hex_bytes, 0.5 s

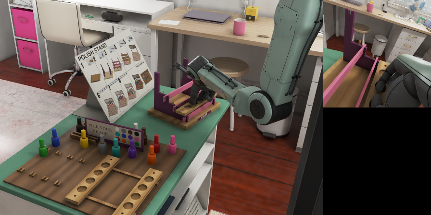R 162 741 1399, -23 96 19, 67 1 74, 1, tips 22 42 129, 24 69 131, 8 54 76, -13 52 68. Base. Camera 803, 1 48 88, 100 -2 0

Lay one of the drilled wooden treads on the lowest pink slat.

7D2804888800800800FB77F178D82A7ED874836800800800800800800800800800
